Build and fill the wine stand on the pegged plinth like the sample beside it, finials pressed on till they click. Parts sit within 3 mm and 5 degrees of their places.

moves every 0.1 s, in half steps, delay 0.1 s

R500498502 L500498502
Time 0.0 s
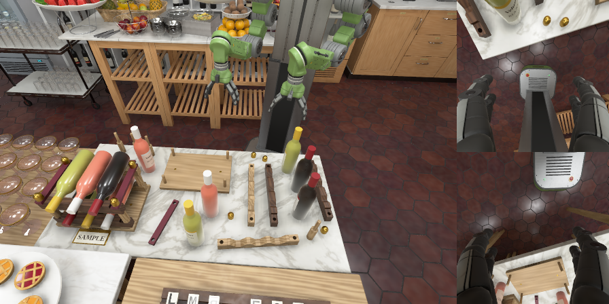C547 R492653488500600500592500462126t518426647i518574647m482574647r482426647e529617550 L565653459500600500408500538126t518574647i518426647m482426647r482574647e618611511

R500494502 L500494502
R500480502e500482500 L500480502e500482500
R502462501e500464500 L502462501e500466500
R502450501e500452500 L502450501e500454500
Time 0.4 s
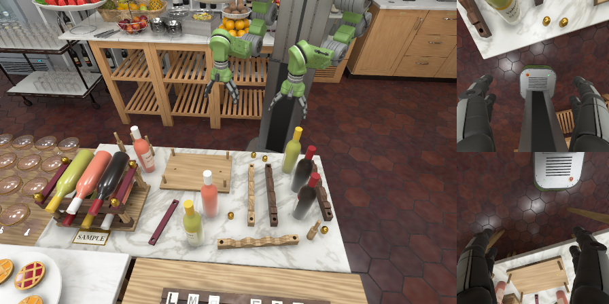C547 R492650488500600500592500462126t518426647i518574647m482574647r482426647e529616549 L565650459500600500408500538126t518574647i518426647m482426647r482574647e618609511

R503450503e500452500 L502450501e500452500
R502456501e500456500 L500456502e500454500
R500472502e500470500 L500472502e500468502
hold
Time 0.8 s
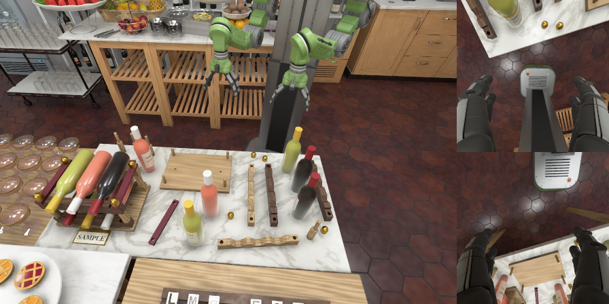C547 R492640488500600500592500462126t518426647i518574647m482574647r482426647e529606549 L565640459500600500408500538126t518574647i518426647m482426647r482574647e618600511

hold
hold
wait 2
B500500502
R502498501 B501498509
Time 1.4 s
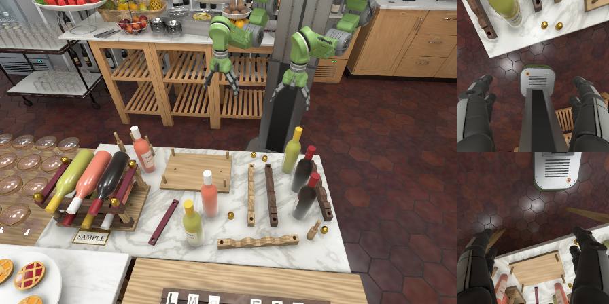C547 R492640488500600500592500462126t518426647i518574647m482574647r482426647e529604549 L565640459500600500408500538126t518574647i518426647m482426647r482574647e618598511

B503496520
B505493532
B507490544
B509488555
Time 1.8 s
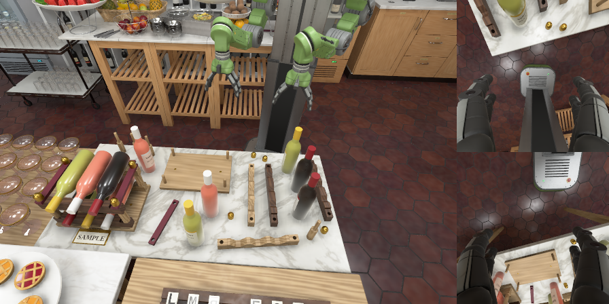C547 R494640483500600500594500467126t518426647i518574647m482574647r482426647e528604546 L569640458500600500406500534126t518574647i518426647m482426647r482574647e618598512

B510486564
B511485571
B512484576
B514483581
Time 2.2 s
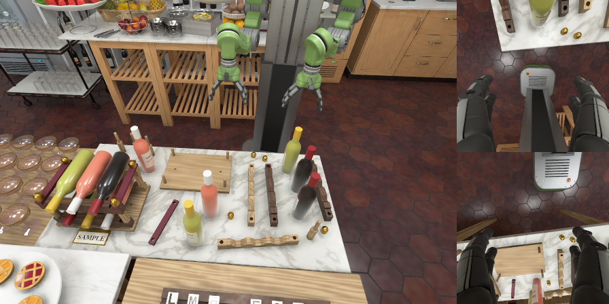C547 R501640466500600500599500483126t518426647i518574647m482574647r482426647e524604535 L579640455500600500401500517126t518574647i518426647m482426647r482574647e619598517

B514483583
B513483583
B513484581
B512484576
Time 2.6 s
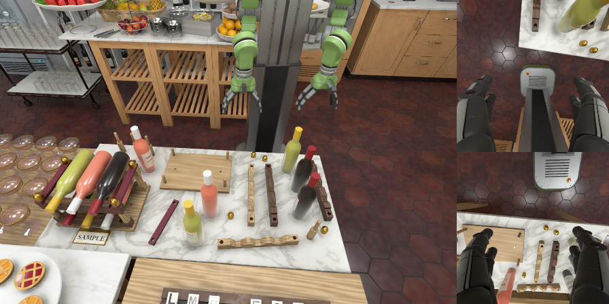C547 R515640446500600500600500507126t518426647i518574647m482574647r482426647e521604518 L594640453500600500400500493126t518574647i518426647m482426647r482574647e618598523

B511485570
B510486563
B509488554
B507491543
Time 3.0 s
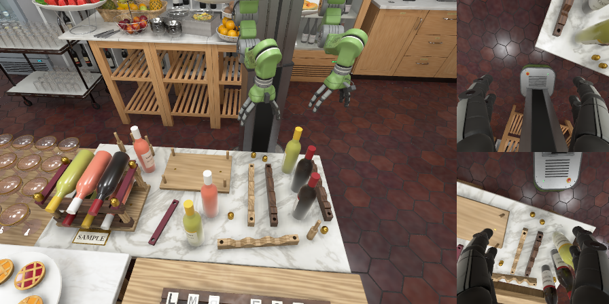C547 R531640432500600500596500527126t518426647i518574647m482574647r482426647e523604503 L607640454500600500404500473126t518574647i518426647m482426647r482574647e616598528

B505494532
B503496520
hold
hold
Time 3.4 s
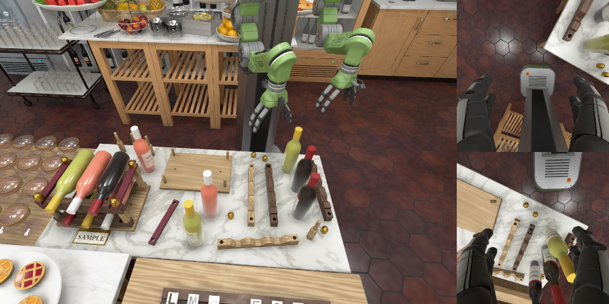C547 R540640426500600500593500536126t518426647i518574647m482574647r482426647e525604496 L613640456500600500407500464126t518574647i518426647m482426647r482574647e615598530

hold
hold
hold
R500502498
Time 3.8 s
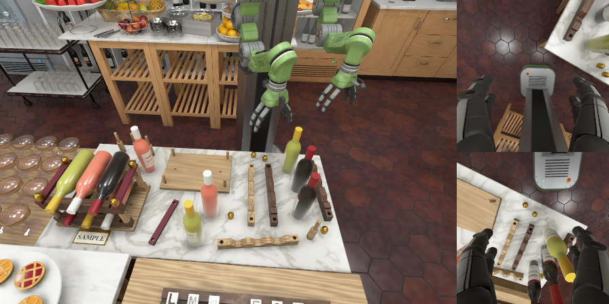C547 R540640426500600500593500537126t518426647i518574647m482574647r482426647e525604496 L613640456500600500407500463126t518574647i518426647m482426647r482574647e615598530

R492516484500504500500t500506500i500494500m500494500r500506500
R485534467500508500500t500512500i500489500m500489500r500511500e502512477
R476554446500514500500t500511500i500489500m500489500r500511500e503518462
R470566431498520500500t500509499i500489499m500489499r500511499
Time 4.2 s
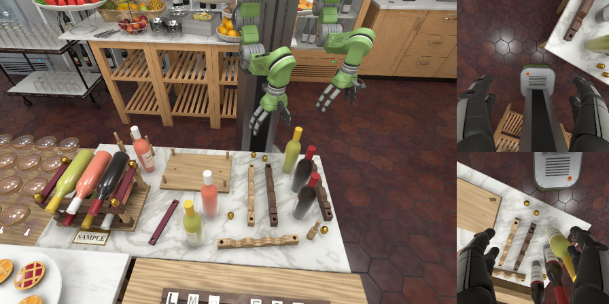C547 R539643422500600501594500534119t518432647i518568647m482568647r482432647e525606493 L613640456500600500407500463126t518574647i518426647m482426647r482574647e615598530

R466574424498524500500t500506500i500489500m500489500r500511500
R466574422498526500500t500505500i500489500m500489500r500511500
R466576424498526500500t500505500i500488500m500488500r500512500
R466576424498526499500t500507500i500489500m500489500r500511500
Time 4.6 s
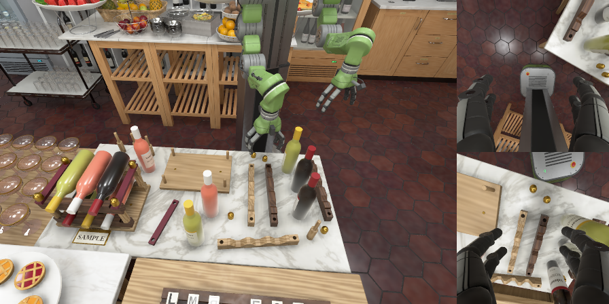C547 R533658407500600501598500519095t518443647i518554647m482554647r482446647e525612481 L613640456500600500407500463126t518574647i518426647m482426647r482574647e615598530

R466574424498526499500t500508500i500489500m500489500r500511500
R469572425496526501500t500509500i500488500m500488500r500512500
R473564435496520501500t500509500i500488500m500488500r500512500
R476552446496516501500t500509500i500488500m500488500r500512500
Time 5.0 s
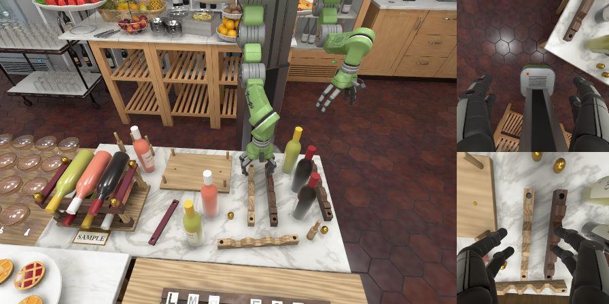C547 R526674391500600502600500501073t518452647i518540647m482540647r482460647e524614467 L613640456500600500407500463126t518574647i518426647m482426647r482574647e615598530

R482538461496512501500t500508500i500489500m500489500r500511500
R489526474t500511500i500495500m500495500r500505500
R495512489498502500500t500512500i500496500m500496500r500504500
Rt500508500i500499500m500499500r500501500
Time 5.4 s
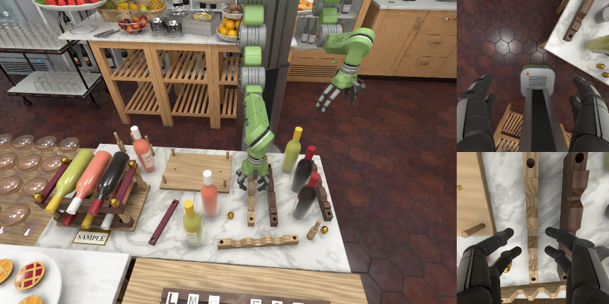C547 R522683382500600501600500492049t518463647i518528647m482528647r482472647e523613459 L613640456500600500407500463126t518574647i518426647m482426647r482574647e615598530

Rt500508498i500484496m500484496r500516496
Rt500502500i500499500m500499500r500501500
Rt500508498i500490497m500490497r500510497
Rt500501501i500506502m500506502r500494502
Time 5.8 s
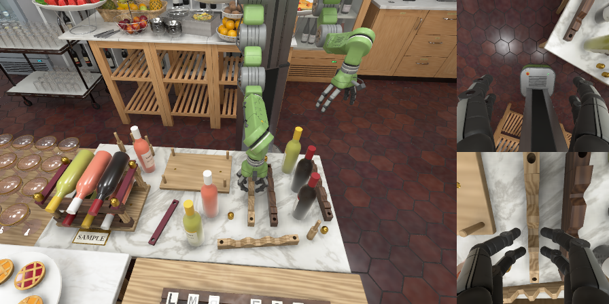C547 R522683382500600500600500492030t518474646i518519645m482519645r482481645e523613458 L613640456500600500407500463126t518574647i518426647m482426647r482574647e615598530

Ri500505501m500505501r500495501
hold
R503496503
hold
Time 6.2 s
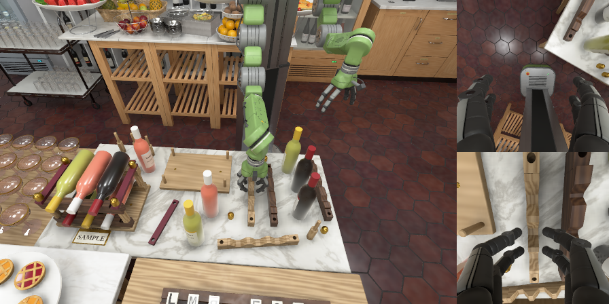C547 R522683381500600500600500492033t518475647i518524646m482524646r482476646e523613458 L613640456500600500407500463126t518574647i518426647m482426647r482574647e615598530

hold
hold
R499526502
R499552502500502498500t500503500i500497500m500497500r500503500
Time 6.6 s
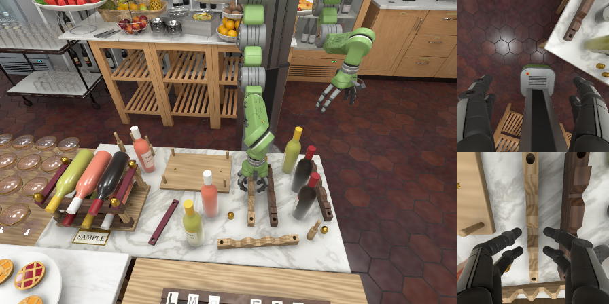C547 R522683382500600500600500492035t518475647i518525647m482525647r482475647e523613458 L613640456500600500407500463126t518574647i518426647m482426647r482574647e615598530

R499556502t500508498i500490497m500490497r500510497
R500538500t500502500i500498500m500498500r500502500
R500518502
R501506504
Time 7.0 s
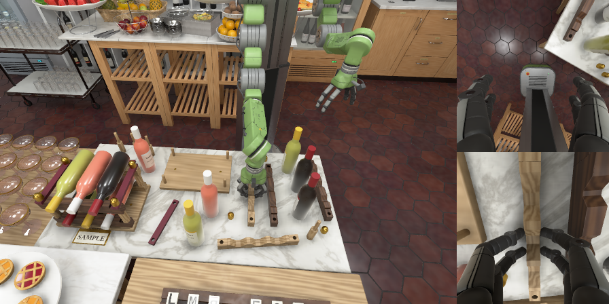C547 R522694381501600501600499491025t518479646i518520646m482520646r482480646e523613457 L613640456500600500407500463126t518574647i518426647m482426647r482574647e615598530

hold
Rt500503500i500498500m500498500r500502500
Rt500505500i500495500m500495500r500505500
Rt500505500
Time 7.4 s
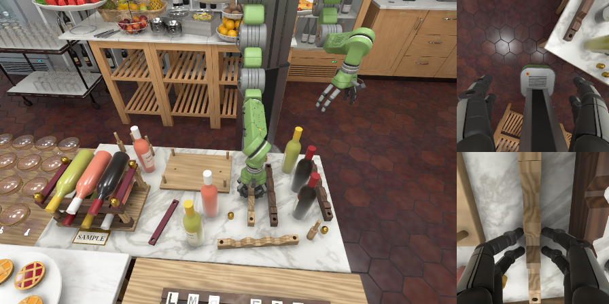C547 R522694382501600500600499491027t518479647i518522646m482522646r482478646e523614457 L613640456500600500407500463126t518574647i518426647m482426647r482574647e615598530

Rt500505500i500495500m500495500r500505500
Rt500506498i500492498m500492498r500508498
Rt500518491i500475488m500475488r500525488
Rt500529484i500461476m500461476r500538477
Ri500461476m500461476r500538477
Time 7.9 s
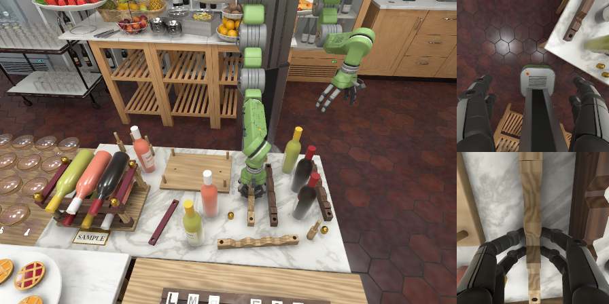C547 R522694382501600500600499491018t518483646i518518646m482517646r482483646e523614457 L613640456500600500407500463126t518574647i518426647m482426647r482574647e615598530

Rt500529484i500459474m500459474r500540475
Rt500530483i500458473m500458474r500541474
Rm500458473
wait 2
R500486502
R500470502
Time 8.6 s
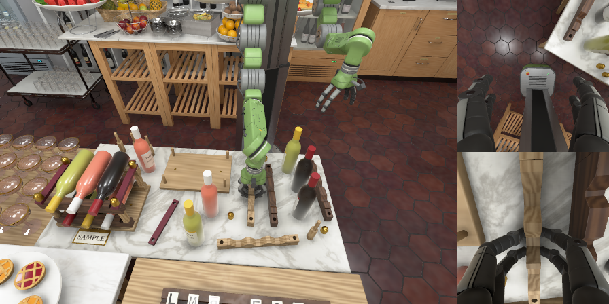C547 R522694382501600500600499491017t518484646i518517646m482517645r482484645e523614457 L613640456500600500407500463126t518574647i518426647m482426647r482574647e615598530

R500444502498506500500
R501422504500512500500
R500402502500518500500
R500390502500524500500
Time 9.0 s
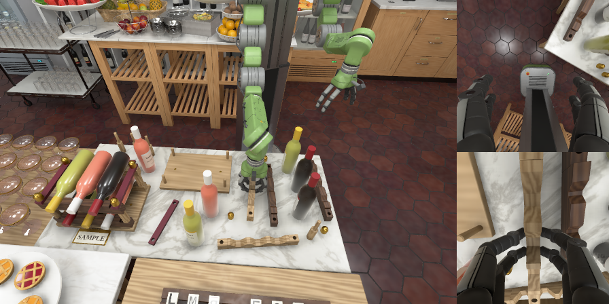C547 R522682382501600500599499486017t518484646i518517646m482517645r482484645e523613459 L613640456500600500407500463126t518574647i518426647m482426647r482574647e615598530

R500386502500528500500
R502386501502530500500
R502386501502532501500
R500384500502532501500
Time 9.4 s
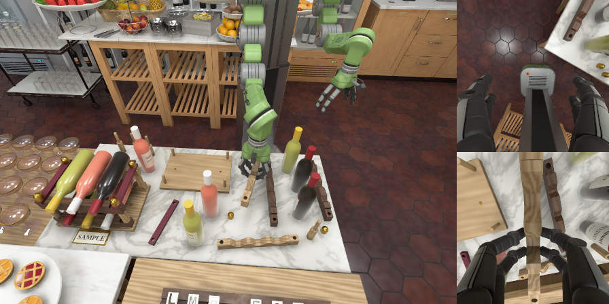C547 R522662382501600499595499470017t518484646i518517646m482517645r482484645e523610459 L613640456500600500407500463126t518574647i518426647m482426647r482574647e615598530

R493384504502534500500
R483388504502534500500e492436485 Le500502498
R463398509500536500500
R441410513500536500500
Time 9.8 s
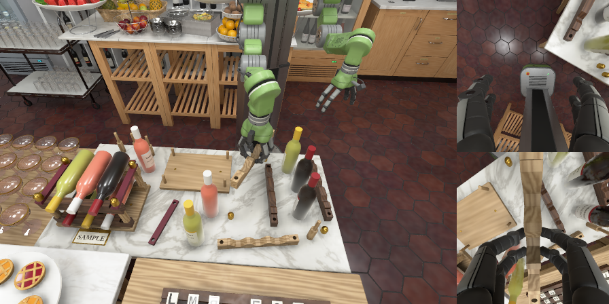C547 R520636382501600499584499446017t518484646i518517646m482517645r482484645e522600456 L613640456500600500407500463126t518574647i518426647m482426647r482574647e615599530

R418438519502536500500
R402456519502538500500
R392478521502538500500
R390490522500538500500
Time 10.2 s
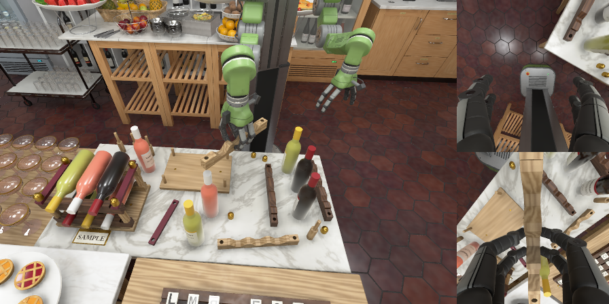C547 R502625385501600500567499425017t518484646i518517646m482517645r482484645e516591456 L613640456500600500407500463126t518574647i518426647m482426647r482574647e615599530

R392498521500536502500
R394504521500536502500
R398522522500536502500
R406540520499534502500
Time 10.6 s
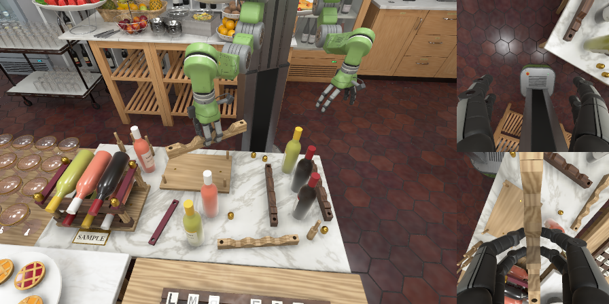C547 R480626389501600500545499411017t518484646i518517646m482517645r482484645e506590456 L613640456500600500407500463126t518574647i518426647m482426647r482574647e615599530

R426566517498534500500
R446586514500534500500
R469600510500532502500
R489604505499530502500
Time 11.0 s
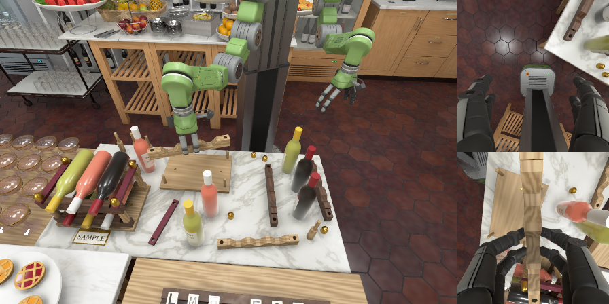C547 R466638391501600500525500403017t518484646i518517646m482517645r482484645e499600456 L613640456500600500407500463126t518574647i518426647m482426647r482574647e615599530

R500610502498530500500
R505608503498528500500
R505592503499524502500
R503576503499518502500
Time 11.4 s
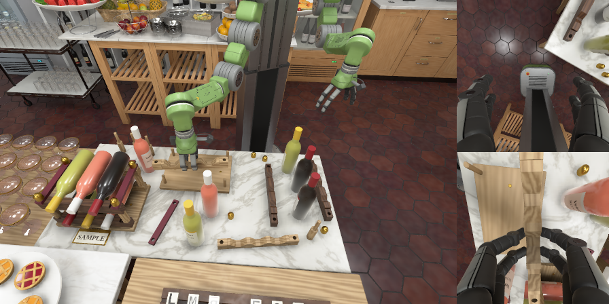C547 R464663392501600500502500400017t518484646i518517646m482517645r482484645e500609459 L613640456500600500407500463126t518574647i518426647m482426647r482574647e615599530

R502556501498512500500
R504540501498508500500
R504518501
hold
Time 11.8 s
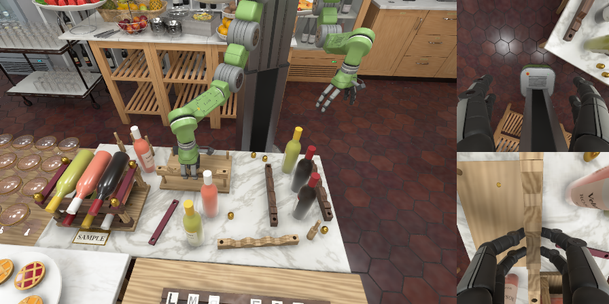C547 R464674391501600500493500400017t518484646i518517646m482517645r482484645e500611460 L613640456500600500407500463126t518574647i518426647m482426647r482574647e615599530

R501498504498500500500
hold
R500496502
hold
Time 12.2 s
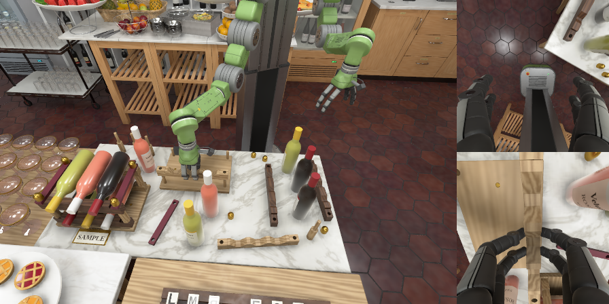C547 R464675392500600499493499400017t518484646i518517646m482517645r482484645e501612460 L613640456500600500407500463126t518574647i518426647m482426647r482574647e615599530

hold
hold
R502496501
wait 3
R501504504
R501510506
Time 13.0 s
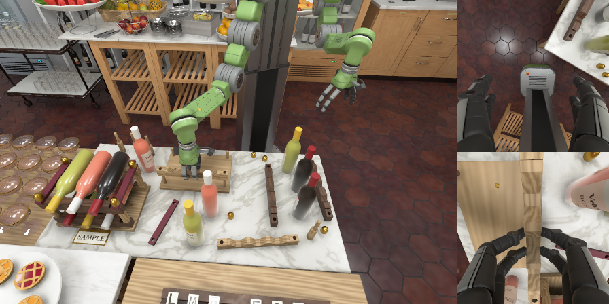C547 R464674391500600499493499400017t518484646i518517646m482517645r482484645e501612460 L613640456500600500407500463126t518574647i518426647m482426647r482574647e615599530

R501510506
R501506504
R501504504
R501506504
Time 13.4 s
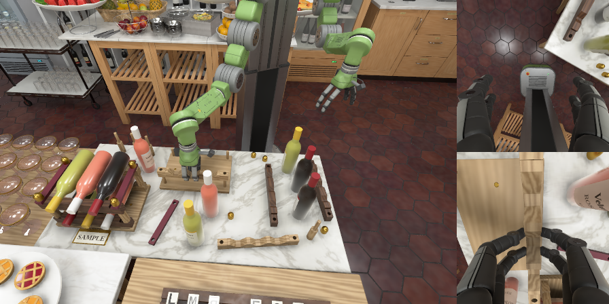C547 R464677392500600499493499400017t518484646i518517646m482517645r482484645e501612460 L613640456500600500407500463126t518574647i518426647m482426647r482574647e615599530

R501506504
R500506502
R500506502500500500500
R502506501
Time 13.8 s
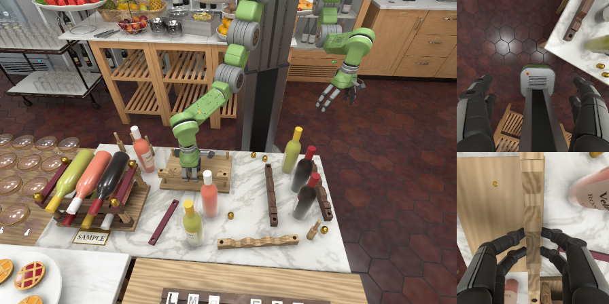C547 R464678392500600499493499400017t518484646i518517646m482517645r482484645e501612460 L613640456500600500407500463126t518574647i518426647m482426647r482574647e615599530

Ri500457472
hold
hold
R501514504
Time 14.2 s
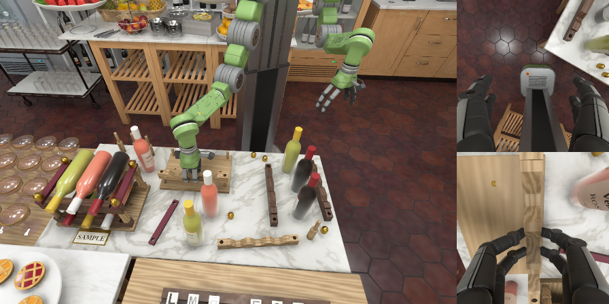C547 R464680392501600500493500400017t518484646i518517646m482517645r482484645e501612460 L613640456500600500407500463126t518574647i518426647m482426647r482574647e615599530

R501532504
R501540504
R500538502
R500530502
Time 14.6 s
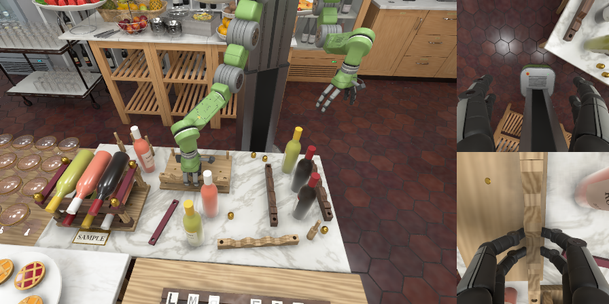C547 R464686392501600500493500400017t518484646i518517646m482517645r482484645e500612460 L613640456500600500407500463126t518574647i518426647m482426647r482574647e615599530

R500518502
R503506503
hold
hold
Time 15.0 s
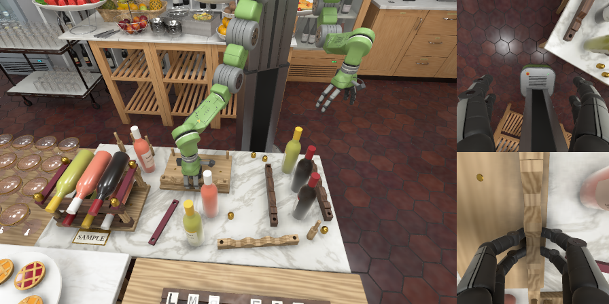C547 R464690392501600499493500400017t518484646i518517646m482517645r482484645e500612459 L613640456500600500407500463126t518574647i518426647m482426647r482574647e615599530

hold
Rt500523489i500466481m500467482r500532483
R500498502t500508497i500487496m500487496r500512496
Rt500499500i500500501m500500501r500500501
Rt500499500i500501500m500501500r500499500
Rt500499500i500502500m500502500r500499500
Rt500499499i500502499m500502499r500499499
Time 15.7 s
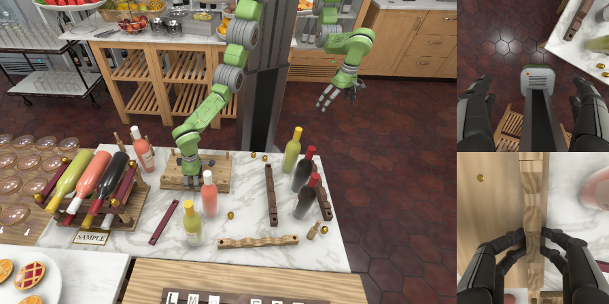C547 R464690392500600499493499400022t519481646i518519647m482519646r482481646e500612459 L613640456500600500407500463126t518574647i518426647m482426647r482574647e615599530

Rt500497499i500503499m500503499r500498499
Rr500498499
Ri500501500m500501500
R501498504t500499501i500501501m500501501r500498501
Rt500499501i500501501m500501501r500498501
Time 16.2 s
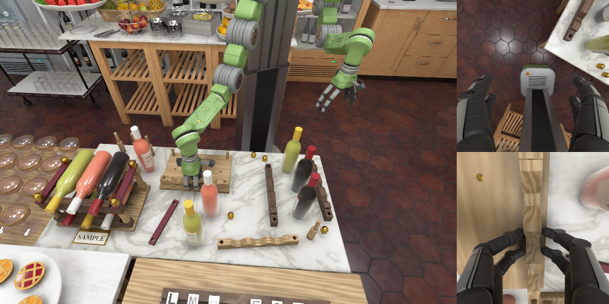C547 R464690392501600500493500400027t518479645i518522646m482522645r482479645e500612459 L613640456500600500407500463126t518574647i518426647m482426647r482574647e615599530

Rt500499501r500498501
Rm500501500
Rt500499500
R500490502
R500474502
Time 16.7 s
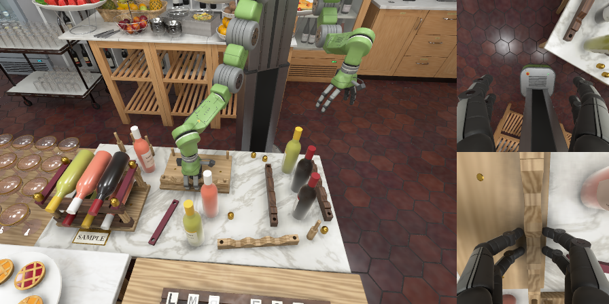C547 R464690392501600500493500400030t518477646i518523646m482523646r482477646e500612459 L613640456500600500407500463126t518574647i518426647m482426647r482574647e615599530

R500452502500498498500t500498500i500503500m500502500r500497500
R503432503500492498500
R513428501500482500500i500502500
R536442497500470500500
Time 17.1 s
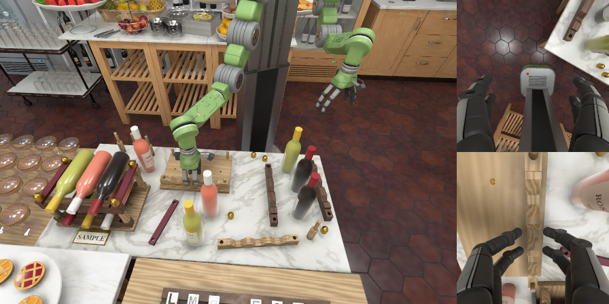C547 R464680392501600499496499400034t518475646i518525647m482525646r482475646e500612460 L613640456500600500407500463126t518574647i518426647m482426647r482574647e615599530

R558462493500464500500
R570480491500460500500
R574492491502460500500
R574498491502460500500
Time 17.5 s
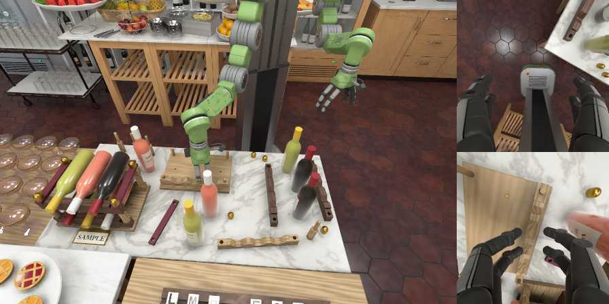C547 R476673390501600499522499403034t518475646i518525647m482525646r482474646e505613462 L613640456500600500407500463126t518574647i518426647m482426647r482574647e615599530

R570498492500460500500
R568498493500460500500
R568496493500462500500
R568498493500462500500
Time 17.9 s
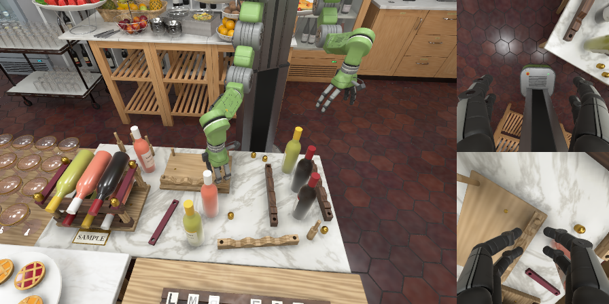C547 R491673388501600500549500413034t518475646i518525647m482525646r482474646e511615462 L613640456500600500407500463126t518574647i518426647m482426647r482574647e615599530

R566498491500460498500
R566498491500460498500
R564498494500460500500
R566498493500462500500
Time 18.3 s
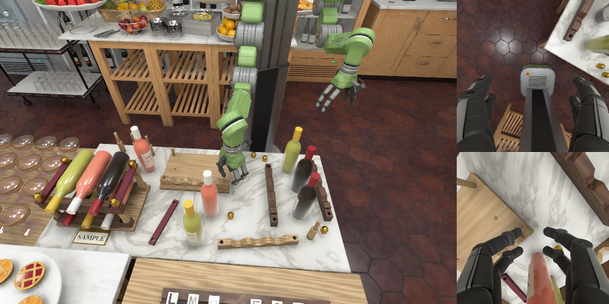C547 R504673386501600500571500430034t518475646i518525647m482525646r482474646e516615462 L613640456500600500407500463126t518574647i518426647m482426647r482574647e615599530

R568498493500462500500
R568496491498460499500
R568498493498460499500
R570500492500460500500
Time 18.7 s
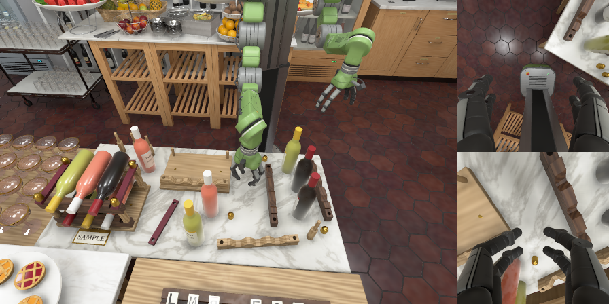C547 R518673384501600500588499453034t518475646i518525647m482525646r482474646e521615461 L613640456500600500407500463126t518574647i518426647m482426647r482574647e615599530

R574502491500460500500
R576506491500462500500
R574512491500464498500
R562520492500468498500
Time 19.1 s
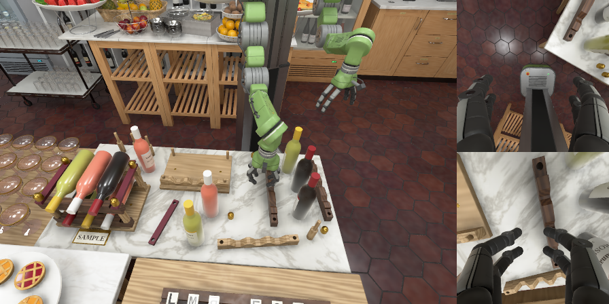C547 R533674382500600500598500479034t518475646i518525647m482525646r482474646e526614459 L613640456500600500407500463126t518574647i518426647m482426647r482574647e615599530

R545526497500476498500
R527526499498484500500
R513520501498490500500
hold
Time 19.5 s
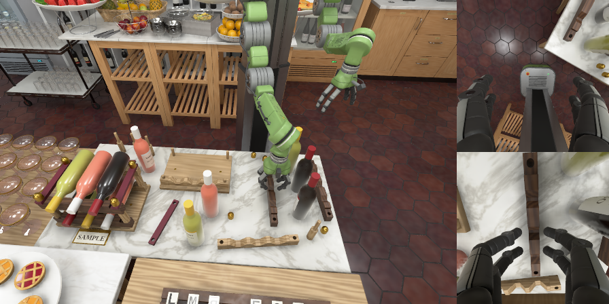C547 R541680381500600500600500494034t518475646i518525647m482525646r482474646e530613457 L613640456500600500407500463126t518574647i518426647m482426647r482574647e615599530

hold
hold
R501510504
R501522504
R501532504
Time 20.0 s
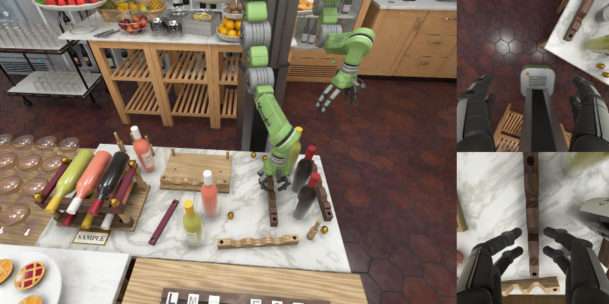C547 R542681381500600500600500496034t518475646i518525647m482525646r482474646e530613457 L613640456500600500407500463126t518574647i518426647m482426647r482574647e615599530

R500536502
R501534504
R500528502t500502500i500497500m500498500r500502500
R500518502t500504500i500494499m500494499r500506499
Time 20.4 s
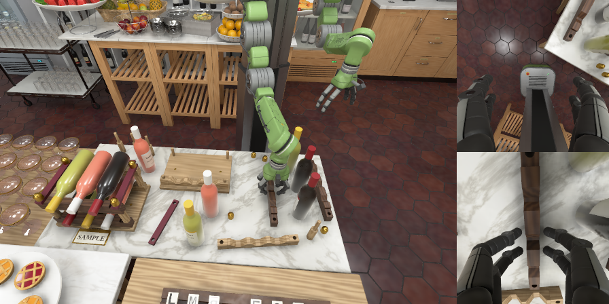C547 R542688381500600500600500495034t518475646i518525647m482525646r482474646e530613457 L613640456500600500407500463126t518574647i518426647m482426647r482574647e615599530

R500508502t500514496i500479493m500479493r500521493
Rt500502500i500497500m500497500r500503500
R500500502t500497501i500504502m500504502r500496502
Rt500502500i500497500m500497500r500504500
